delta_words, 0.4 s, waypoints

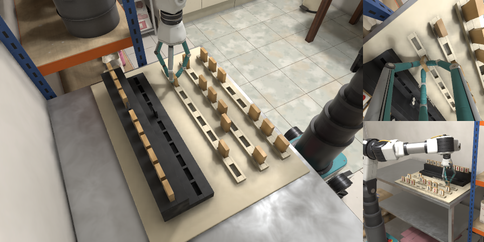R -57 573 599, -6 100 -4, 83 3 -55, 17, tips 0 -15 199, 13 8 200, -13 7 199. Base. Camera 1457, -4 81 58, 100 5 0

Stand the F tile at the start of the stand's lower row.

R left 2 near 1 close 8t500506500i501500500m506497500 B500500500
